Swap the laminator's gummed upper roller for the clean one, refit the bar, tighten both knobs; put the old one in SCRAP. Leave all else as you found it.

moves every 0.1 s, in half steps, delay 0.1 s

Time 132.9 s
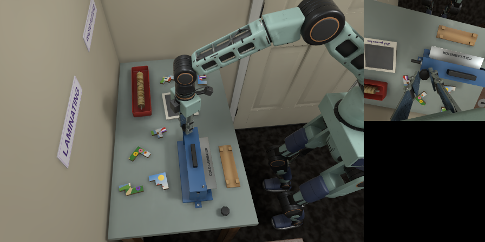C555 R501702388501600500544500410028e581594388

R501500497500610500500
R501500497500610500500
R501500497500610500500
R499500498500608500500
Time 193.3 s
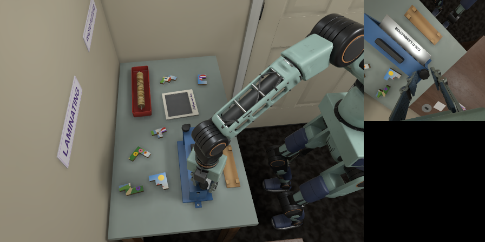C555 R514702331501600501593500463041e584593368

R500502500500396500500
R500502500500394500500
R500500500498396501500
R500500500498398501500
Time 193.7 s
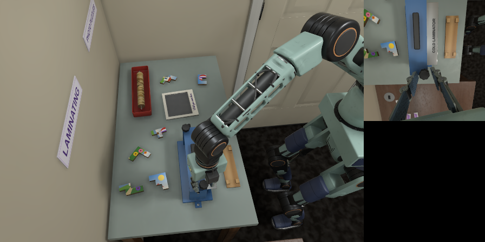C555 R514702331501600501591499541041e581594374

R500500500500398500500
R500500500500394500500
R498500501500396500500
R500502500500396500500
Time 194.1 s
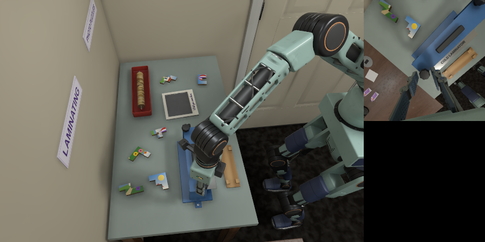C555 R514702331501600500535500594041e579597380

R500500500501402502475
R500500500501442502500
R500500500500490500500
R500500500499544498500
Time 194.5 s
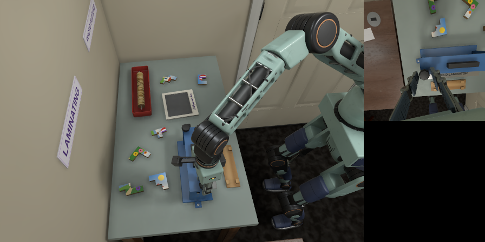C555 R514702331500600500472500596033e577599383

R500500500500588500500
R500500500500606500500
R500500500500610500500
R500500500500608500500
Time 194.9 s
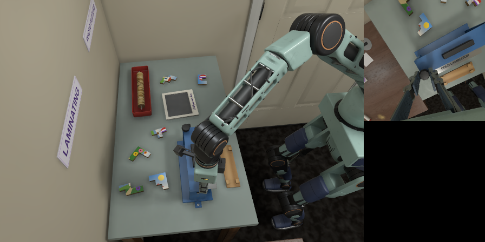C555 R514702331501600500526500597028e578597380

R500500500500608500500
R500500500500608500500
R500500500500608500500
R500500500500608500500
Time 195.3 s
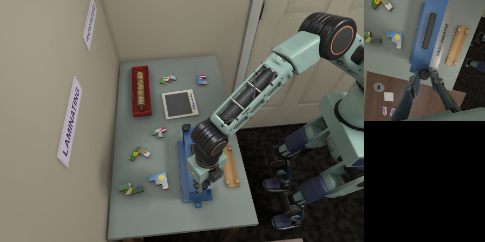C555 R514702331501600500588499547028e581594374

R499500498500610500500
R499500498500608500500
R499500498500606500500
R499500498500608500500
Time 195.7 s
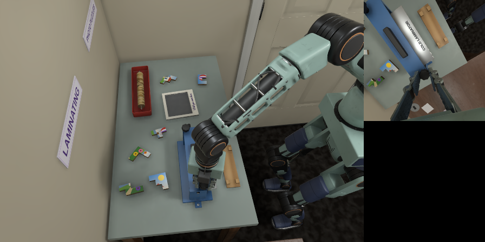C555 R514702331500600500595500468028e584593368

R499500498500608500500
R499500498499608498500
R499500498499606498500
R499500498498608501500
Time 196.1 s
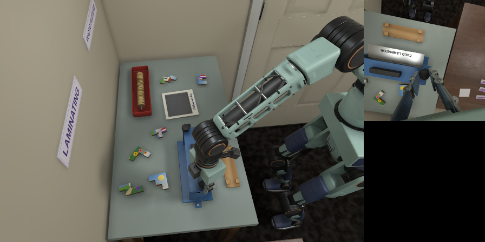C555 R514702331501600501541500409028e586592363

R500500500498610501500
R500500500497608499500
R500500500497606499500
R500500500500608500500
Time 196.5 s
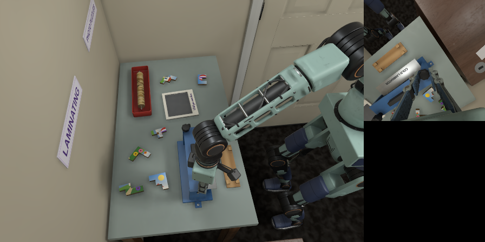C555 R514702331501600500461501408028e588592357

R500500500500610500500
R500500500500608500500
R500500500500606500500
R500500500499594498500
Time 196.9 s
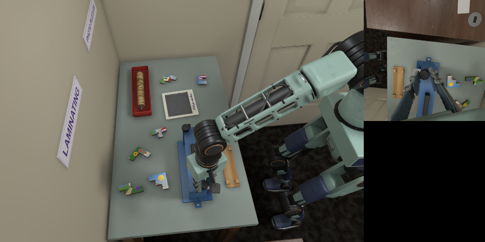C555 R514702331500600500406500466028e591593351

R500500500499580498500
R500500500499564498500
R502500499499554498500
R502500499499544498500
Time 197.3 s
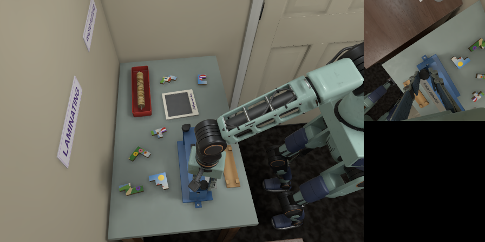C555 R514702331500600500404500527028e593593347

R502500499499536498500
R500500500499520498500
R500500500499508498500
hold
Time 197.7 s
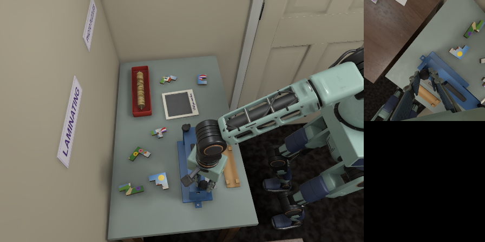C555 R514702331500600500413500549028e593594345

hold
R502500499499504498518
hold
hold
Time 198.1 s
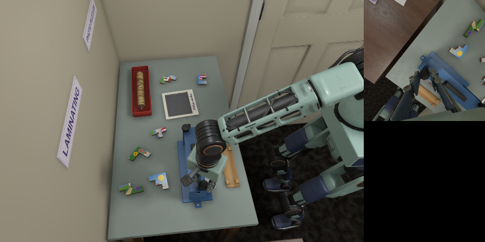C555 R514702331500600500413500550032e593594345

hold
hold
hold
R500498500
hold
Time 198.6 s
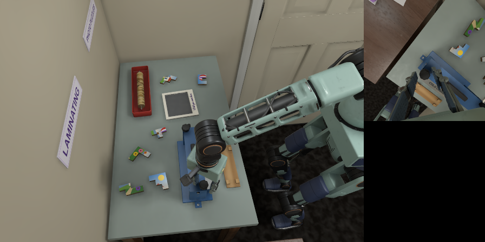C555 R514702331500600500414500551046e593594345

hold
hold
R500488500
R500474500500498500500
R500464504501496502500
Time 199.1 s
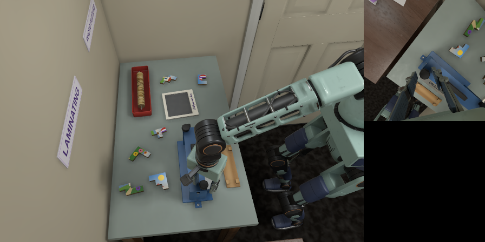C555 R514701331501600500414500551046e593594345

R498458512500492504500
R496448528499476513500
R494436546499460522500
R495426561500450526500
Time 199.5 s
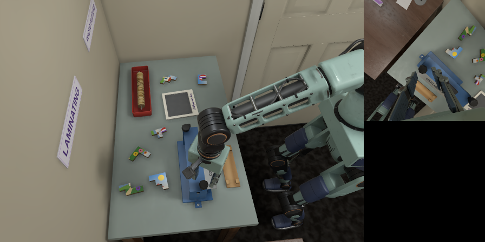C555 R514692334496600500409496542046e598588348

R495426565502446530500
R496430562506446530500
R499434559509448531540
R500442550511446532540
